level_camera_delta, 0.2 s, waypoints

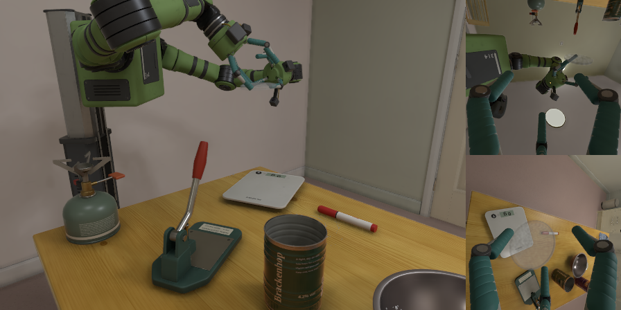R 66 55 813, 65 76 0, 76 -65 -4, 99. L 72 61 1012, -63 0 -78, 67 50 -55, 102. Camera 362, -1 30 96, 100 2 0

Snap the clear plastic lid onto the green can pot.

R510519421500521501497 L499501502500500500500
